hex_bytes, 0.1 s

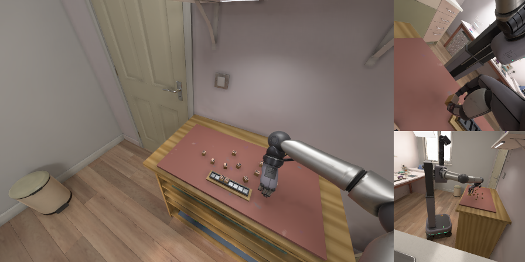R 262 515 256, 4 100 2, -44 3 -90, 8, tips 13 25 104, 13 54 105, 5 37 58, -8 34 52. Base. Head 0 40. Camera 1443, 0 64 77, 100 0 0

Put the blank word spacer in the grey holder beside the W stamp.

6978247E8858860848FFF7FF7F3806800800800800800800800800800800800800800800
